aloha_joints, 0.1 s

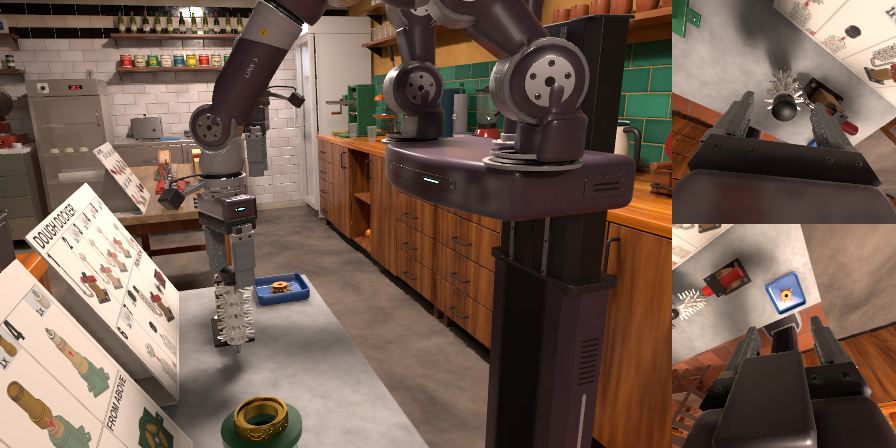R joints 8 0 38 102 0 40 6, 382 -235 281, 0 1 -100, -25 -97 -1, 73. L joints -22 39 27 79 0 35 -137, 472 23 158, -1 0 -100, 37 -93 0, 80. Torso joints 825. Base. Camera 519 760 420, -28 -93 -26, -96 29 -3
[-0.382, 0.679, 0.479, 1.371, 0.003, 0.618, -2.384, 0.85, 0.146, -0.002, 0.663, 1.785, 0.009, 0.698, 0.097, 0.78, 0.825, 0.000, 0.000, 0.000]

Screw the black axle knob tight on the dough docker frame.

[-0.382, 0.648, 0.471, 1.387, 0.002, 0.640, -2.378, 0.85, 0.146, -0.003, 0.664, 1.786, 0.009, 0.697, 0.097, 0.78, 0.825, 0.000, 0.000, 0.000]
